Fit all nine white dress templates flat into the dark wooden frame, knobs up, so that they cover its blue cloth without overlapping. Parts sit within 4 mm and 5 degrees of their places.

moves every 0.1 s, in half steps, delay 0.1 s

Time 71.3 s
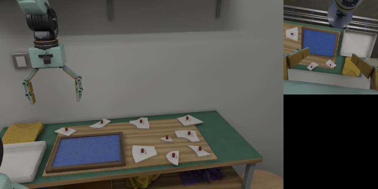C523 R408598471500600500401500486176e403420398

hold
R500504500
R500514500e500514500
R500528500e499528497
R499540497e501542498
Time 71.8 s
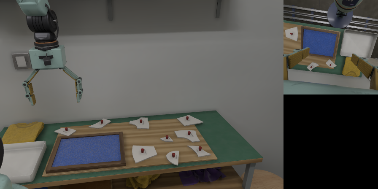C523 R408602471500600500401500486176e403423399

R500550500e500546504
R500554500e501548509
R500550500e500544504
R500542500e500542500
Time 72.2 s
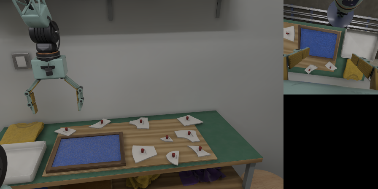C523 R408612470500600500401500486176e403433400

R500540500e499542497
R500542500e501542498
R500542500e501542498
R500544500e500544500
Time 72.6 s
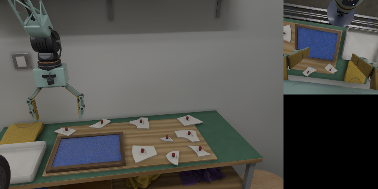C523 R408621470500600500401500486176e403442400

R500542500e500544500
R500542500e500542500
R500540500e501542498
R500538500e500540496
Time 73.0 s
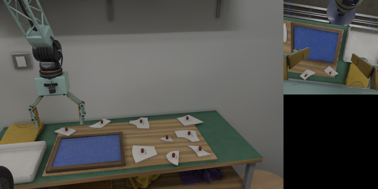C523 R408630471500600500401500486176e403451400

R500528500e499536487
Re500522489
hold
hold
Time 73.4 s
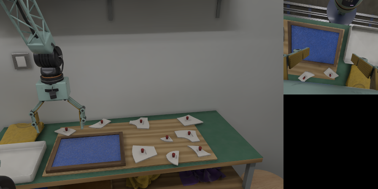C523 R408633471500600500401500486176e403455398

hold
hold
R512504503500502500460
R530506506500506500460
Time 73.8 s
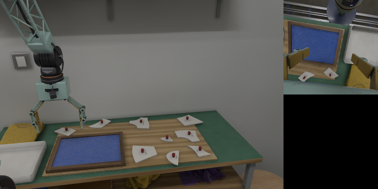C523 R409633471500600500401500486176e403456399

R561508515500512500460
R589512520500518500460
R613516526500522500460
R627518527501524498460
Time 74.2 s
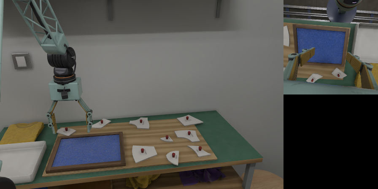C523 R426636475498600500400498498126e412458404

R633518530500524496460
R635520531500524494460
R635520531500526494460
R637518530500526494460
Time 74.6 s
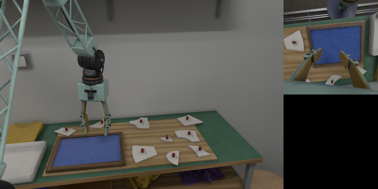C523 R453639481497600500401497516068e427463412

R637520531500526494462
R637520530500526494500
R635520529501526492500
R635518531501526492500
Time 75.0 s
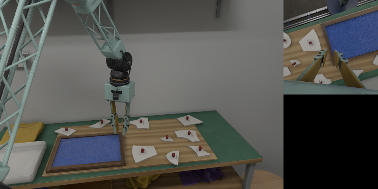C523 R481643487497600500406497534030e443471420

R635518531500526494500
R637520531500526494500
R637522531500526494500
R633522530500526494500
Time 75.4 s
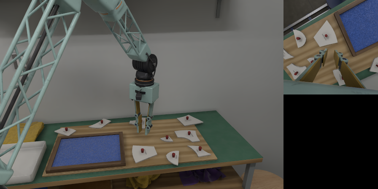C523 R509647493497600499414498551030e459481426

R623526528502522494500
R605530524503520493500
R575526518503514493500
R545520512500508494500
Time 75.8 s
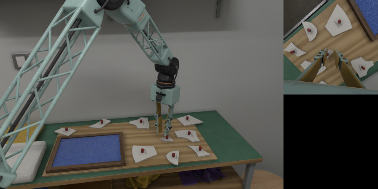C523 R531652498497600499422498562030e473492431

R522510505500504494500
hold
hold
hold
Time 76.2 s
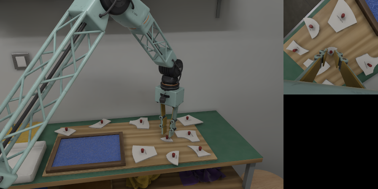C523 R533654499500600500423500564030e474493432

R497514501
R499526502
R499534502
R500528500
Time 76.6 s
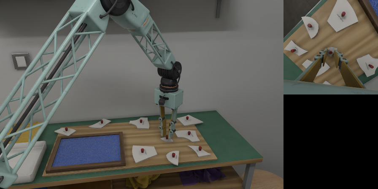C523 R533658499500600499423500564030e475495433

R500516500
hold
hold
R500500500502500501470
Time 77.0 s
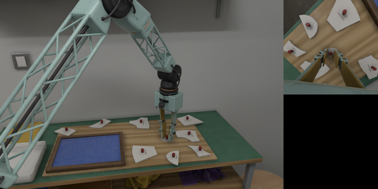C523 R533660499500600500423500564030e476496434

R500500500
hold
hold
hold
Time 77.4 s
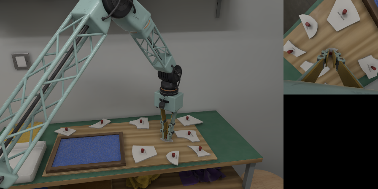C523 R533660499500600500423500564013e476496434

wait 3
R500482500
R498462499
R487442499500496500500
R472442499498492499500
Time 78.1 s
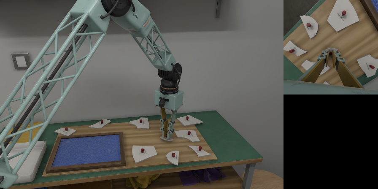C523 R533655499500600501423500563013e473492431

R444458498498484499500
R415482497497476501500
R389498497499468502500
R372498494499464502500
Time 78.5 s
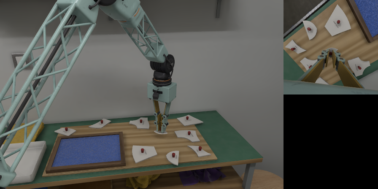C523 R519648498501600500415501552013e462484429

R366498494499462502500
R366500494498460504500
R366500494498460506500
R366498494498462506500
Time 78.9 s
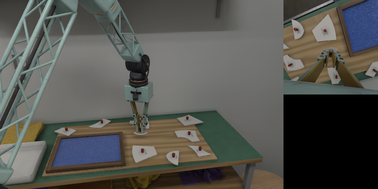C523 R492648497502600501404502526013e446476427

R365500495498462506500
R366500494498462506500
R366502494498462506500
R364500493500462506500
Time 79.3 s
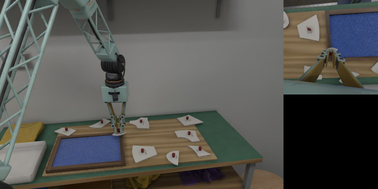C523 R464648496502600500400502499013e431471427

R365500495500460506500
R365500495500460506500
R365500495498462506500
R365500495498462506500
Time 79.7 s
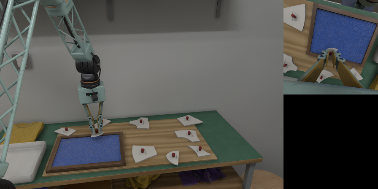C523 R436648495502600500404502471013e416468426

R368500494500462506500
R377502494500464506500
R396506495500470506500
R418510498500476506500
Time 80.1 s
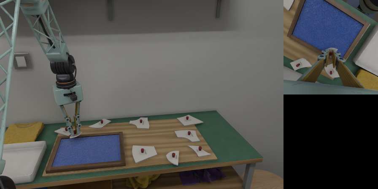C523 R409648493502600500415502447013e402467425

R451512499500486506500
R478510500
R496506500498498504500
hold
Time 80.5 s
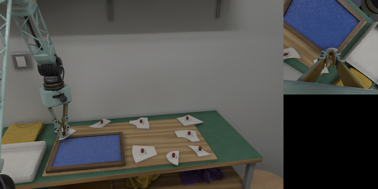C523 R400650493501600500420501439000e399468426

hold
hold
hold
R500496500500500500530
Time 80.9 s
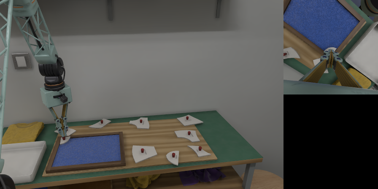C523 R400650493500600500421500439000e400468427

R500490500502500501500
R503490499505500509500
R508494497510498517500
R512500497515498521500
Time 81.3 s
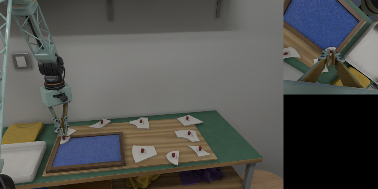C523 R401649493497600502421499439024e402466424

R512500497517498522500
hold
R504498500504500506500
hold
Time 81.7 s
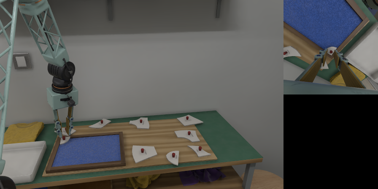C523 R403649492485598510422495438030e408465421

hold
R496510500504500500500
R494518500507500499500
R493524501
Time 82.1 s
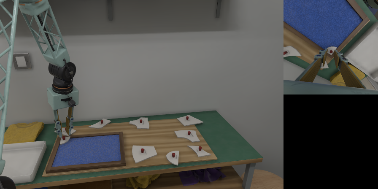C523 R402650492485598512422496438030e408466422

R495526502
R497528503
R497524503
R497518503
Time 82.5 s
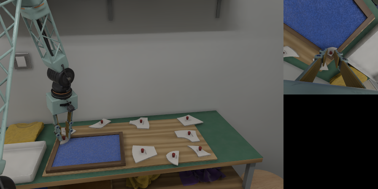C523 R401655493485598513422497438030e408468427

R497512501
R497510501500500500470
hold
R497510501
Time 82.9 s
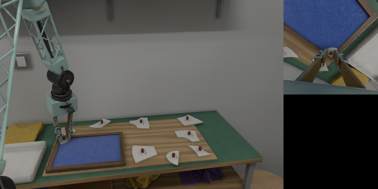C523 R401656493486598514422498438028e407468427

R497510501499500502500
hold
hold
hold
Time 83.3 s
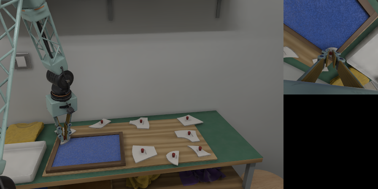C523 R401656493486598514422498438013e407468427

hold
R497490501
R497472501499500502500
R498464499493504497500
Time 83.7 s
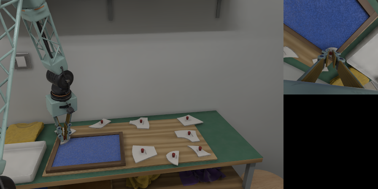C523 R401655493486598514422498438013e407467425

R498470499489506491500
R497480501484508487500
R500488500483508484500
R500496500482510481500
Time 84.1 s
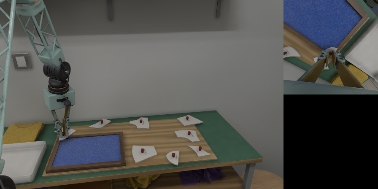C523 R400649493492599507419498442013e403466423

R500500500487506486500
hold
hold
hold
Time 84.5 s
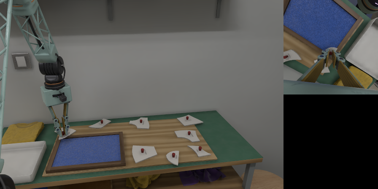C523 R400649493500600499417500444013e400467426

R497504501498502490500
R496508505494504478500
R493512506491504470500
R493512506490502472500
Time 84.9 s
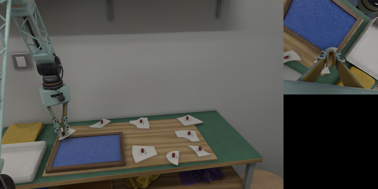C523 R400650493508600497416505446013e394469429

R497516503494502482500
R499520502
R501522498501500498500
R500520500
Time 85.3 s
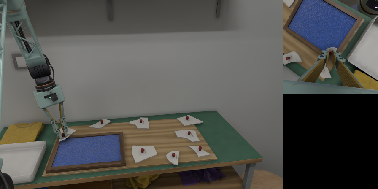C523 R399653494519598493416512447013e390473435

R500514500
R500512500
R497510501
R497506503
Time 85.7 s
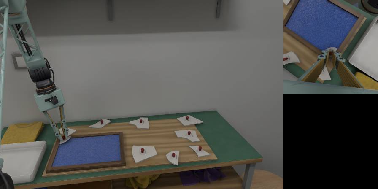C523 R399657494519598493416513447013e389474437

R497506503
R497508503499500502517
hold
hold
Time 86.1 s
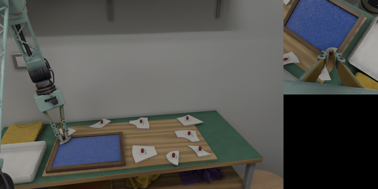C523 R399657494519598493416512447013e390474437

hold
hold
hold
hold
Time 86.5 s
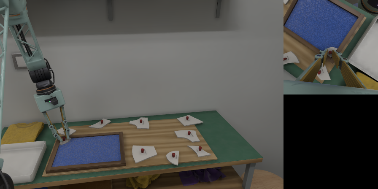C523 R399657494519598493416512446029e389475437

hold
R501490503
R503476503
R509466504
R520468510502498501500
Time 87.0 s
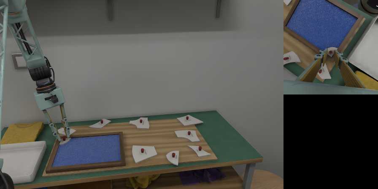C523 R399653495519598493416512446030e390473434

R547480522501498503500
R576494536500500504500
R601502549500500504500
R612500554502500505500
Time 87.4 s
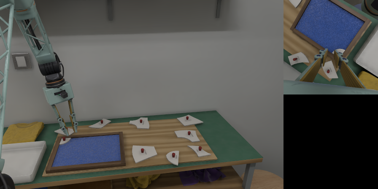C523 R414650501516599493416509446030e400473435

R621500557505498504500
R625500559505498504500
R625500559505498504500
R625500559505498504500
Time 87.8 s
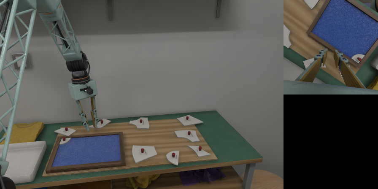C523 R439650513510599495417505445030e416478441

R625502559506498502500
R625502559506498502500
R623500558506498502500
R624500561506498502500
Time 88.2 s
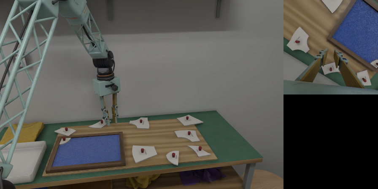C523 R464650525505600496417502444030e433485447

R623502558506500502500
R621504557506500502500
R610510553506498502500
R595516547506498500500
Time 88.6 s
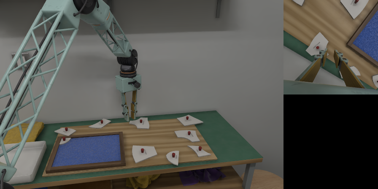C523 R489651537500600498418498443030e449496453

R569518533
R541514522505500498500
R515506511503500497500
hold
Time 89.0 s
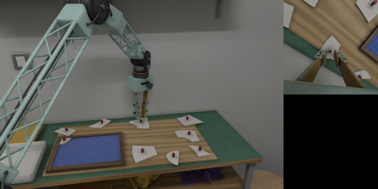C523 R499654542499600499418498443030e455503456

R497500501
R500500500
R500504500
R500514500
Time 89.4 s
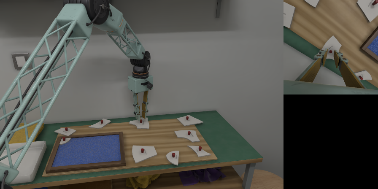C523 R499654542500600500418500443030e455502456

R500526500
R500532500
R500528500
R500518500
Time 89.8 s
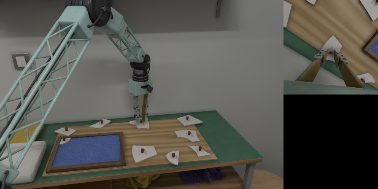C523 R499659542500600500418500443030e456505458

hold
R500500500
R500500500500500500470
R500500500
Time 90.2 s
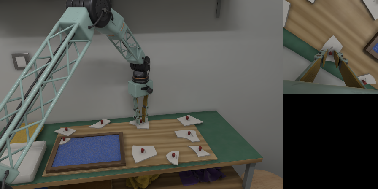C523 R499660542500600500418500443030e456505458

hold
hold
hold
hold
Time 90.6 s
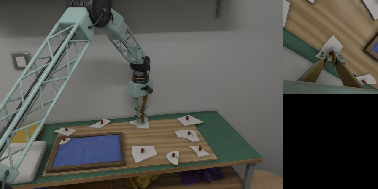C523 R499660542500600500418500443013e456505458

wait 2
R500482500
R498462499
R490442494500504500500
R478440486500510500500
R455456468500522500500
